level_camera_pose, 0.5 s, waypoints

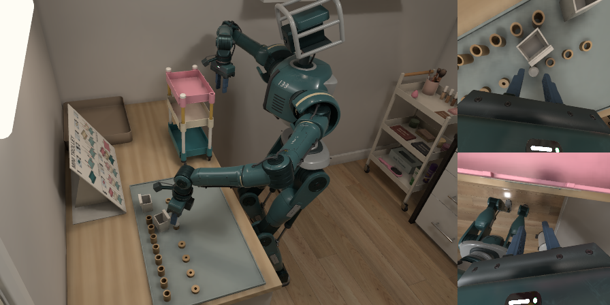R 16 752 1430, -1 100 0, -65 0 76, 34. L -124 981 871, -17 98 6, 31 0 95, 38. Base. Camera 1049, 4 61 79, 100 -7 0
R504688608499600500435500576034 L469745468483598506531500595038 B500500500

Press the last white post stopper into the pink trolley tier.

L469750468482598505530501595035
